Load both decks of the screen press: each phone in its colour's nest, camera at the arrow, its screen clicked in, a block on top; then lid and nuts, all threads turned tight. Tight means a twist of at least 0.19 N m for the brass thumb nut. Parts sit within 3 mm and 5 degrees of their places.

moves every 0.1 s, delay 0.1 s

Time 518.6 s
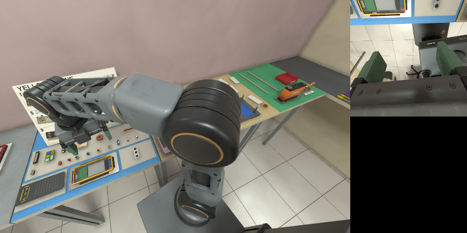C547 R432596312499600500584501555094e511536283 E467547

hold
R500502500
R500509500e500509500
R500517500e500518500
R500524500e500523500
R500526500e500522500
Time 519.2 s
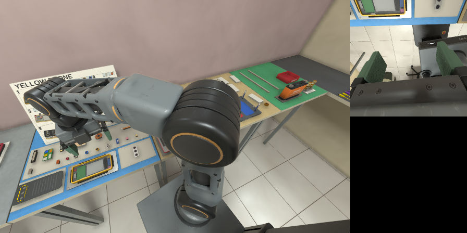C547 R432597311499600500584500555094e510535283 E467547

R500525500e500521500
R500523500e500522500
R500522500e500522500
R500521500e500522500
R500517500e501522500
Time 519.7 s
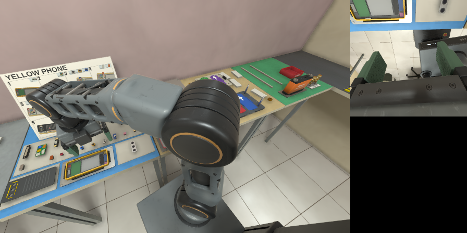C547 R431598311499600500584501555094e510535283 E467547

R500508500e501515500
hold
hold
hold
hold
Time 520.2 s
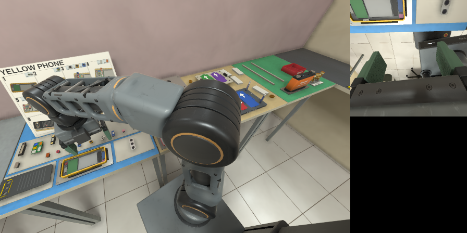C547 R432596311499600500584501555094e511536283 E467547

hold
B500500497
B500500492
B500500484
B500500475
R501500501 B500500468
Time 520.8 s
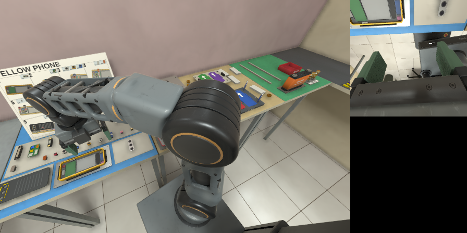C547 R432596311499600500584501555094e510536283 E467547

B500500461
B500500455
B500500449
B500500444
R500500501 B500500438
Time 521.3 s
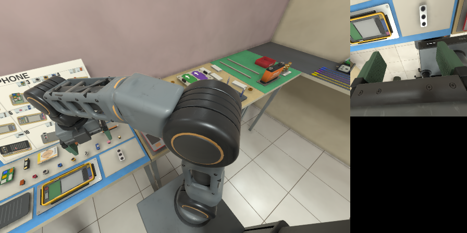C547 R432596312499600500584501555094e510536282 E467547

B500500432
B500500427
B500500424
B500500421
B500500416
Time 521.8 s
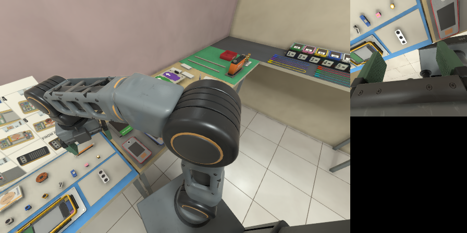C547 R432596312499600500584501555094e510536282 E467547

B500500414
B500500413
B500500412
B500500411
B500500411
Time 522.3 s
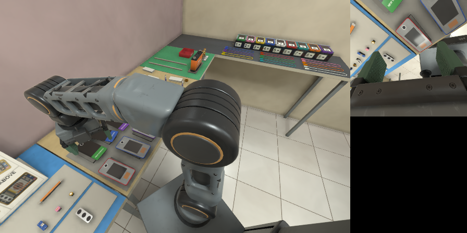C547 R432596312499600500584501555094e510536282 E467547

B500500412
B501500412
B500500415
B500500418
B500500421
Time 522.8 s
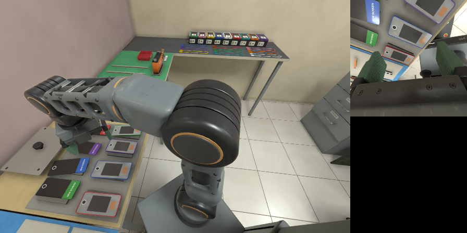C547 R432596312499600500584501555094e510536282 E467547

B500500425
B499500430
B500500435
B500500441
B500500448
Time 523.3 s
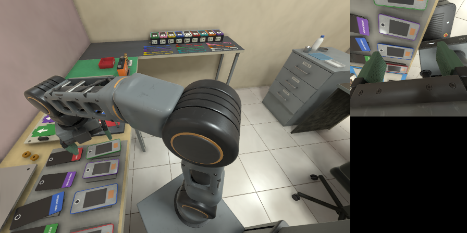C547 R432596312499600500584501555094e510536282 E467547

B500500454
B500500460
B500500467
R500500499 B500500475
B500500482
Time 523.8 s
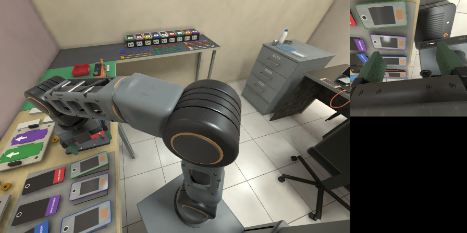C547 R432596312499600500584501555094e510536283 E467547

R500500499 B500500489
R500500499 B501500496
B507500500
B517500501
B529500501
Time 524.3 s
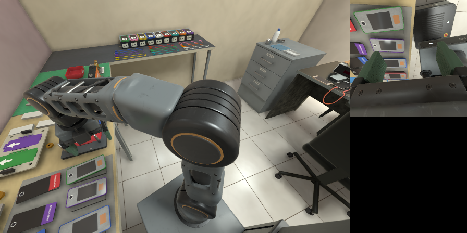C547 R432596312499600500584501555094e511536282 E467547

B540500500
B549500500
B557500500
B563500500
B568500500
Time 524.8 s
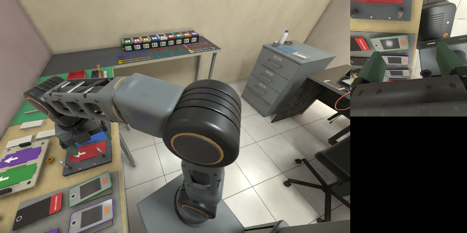C547 R432596312499600500584501555094e512536280 E467547

B569500500
B570500500
B568500500
B566500501
B559500501
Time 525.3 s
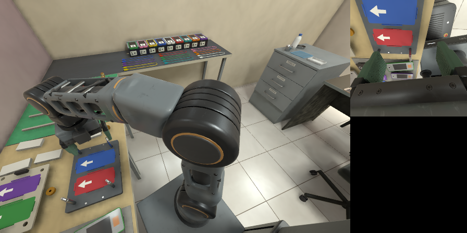C547 R432596311499600500584501555094e513536280 E467547

B553500500
B544500500
B534500500
B524500500
B513500500
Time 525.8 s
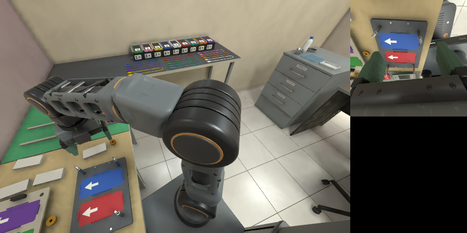C547 R432596311499600500584501555094e511536282 E467547

B504500502
B499500509
B499500518
B500500528
B500500537
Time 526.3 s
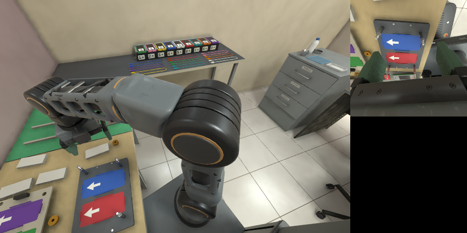C547 R432596311499600500584501555094e511536283 E467547

B500500545
R500499499 B500500553
B500500560
R500500499 B500500565
B500500570
